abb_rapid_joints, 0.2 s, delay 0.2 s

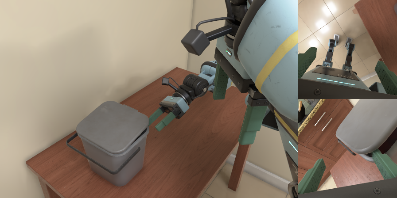R joints -38 72 56 134 -97 23 24, 446 -357 979, 78 47 -42, 26 -85 -45, 86. L joints 155 7 -73 78 126 -115 86, 366 -5 1284, 0 0 -100, 0 -100 0, 110. Torso joints 401. Camera 542 322 1538, -10 -83 -55, -99 11 1
T_ROB_R: MoveAbsJ [-38.3,72.2,56.5,134.2,-97.1,23.0,24.4], vmax, fine, tool0;
T_ROB_R: g_MoveTo 86.2;
T_ROB_L: MoveAbsJ [155.4,6.7,-72.5,78.1,126.4,-115.2,85.9], vmax, fine, tool0;
T_ROB_L: g_MoveTo 110.0;
Set_torso [400.6];

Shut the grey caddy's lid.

T_ROB_R: MoveAbsJ [-35.7,63.2,67.7,137.2,-83.1,36.1,15.4], vmax, fine, tool0;
T_ROB_R: g_MoveTo 104.2;
